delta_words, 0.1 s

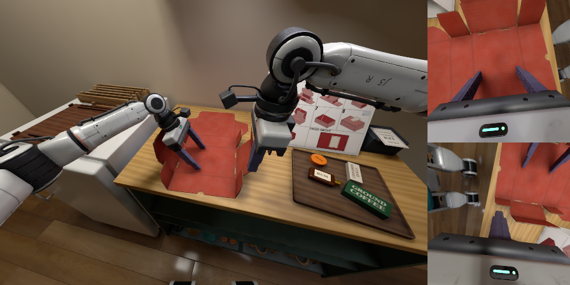R 104 308 234, -2 100 1, 11 -1 99, 0. L -57 439 384, 50 86 -6, -13 0 -99, 99. Base. Head 0 43. Camera 458, 0 69 73, 100 0 0

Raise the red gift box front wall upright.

R left 13 down 37 near 34 cw 1 tipright 1 L right 1 down 13 near 2 tipaway 0 open 1 B500500500
